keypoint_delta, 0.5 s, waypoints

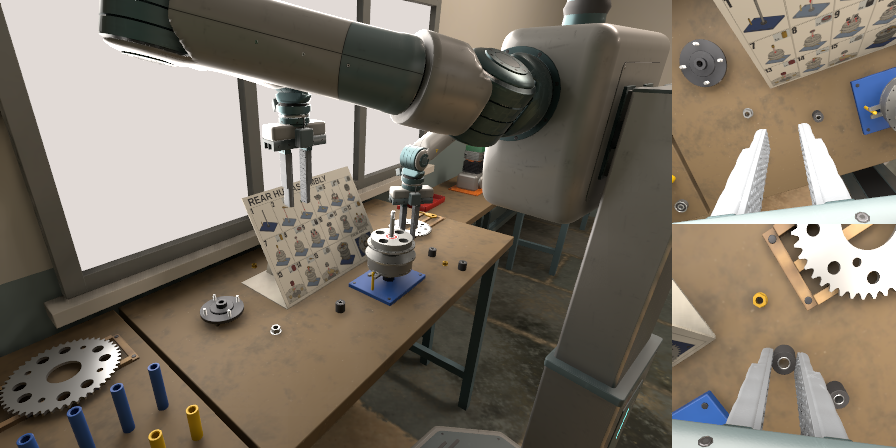R 237 524 1116, -1 100 0, 99 1 15, 23. L -84 282 790, 0 100 0, 78 0 62, 32. Base. Camera 579, 0 40 92, 100 -1 0

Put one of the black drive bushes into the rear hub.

R466375395523500506478500491 L500500500 B500500500
